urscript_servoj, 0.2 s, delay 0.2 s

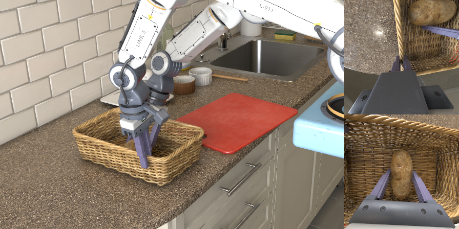R joints -16 83 49 28 34 88, 880 53 35, 21 33 -92, 98 -9 19, 57. L joints 0 63 85 17 33 -15, 772 149 73, 0 -16 -99, 0 -99 16, 8. Torso joints 935. Camera 114 923 641, 54 -73 -40, -81 -58 -4
servoj([-0.2806, 1.4540, 0.8484, 0.4847, 0.5869, 1.5394]) # right
rq_move(73) # right
servoj([0.0067, 1.1001, 1.4898, 0.3052, 0.5756, -0.2655]) # left
rq_move(230) # left
set_torso([0.935])

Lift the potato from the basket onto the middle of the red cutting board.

servoj([-0.2542, 1.2017, 1.0849, 0.4843, 0.6084, 1.5192]) # right
rq_move(105) # right
servoj([0.0063, 1.0987, 1.4908, 0.3049, 0.5760, -0.2632]) # left
rq_move(236) # left
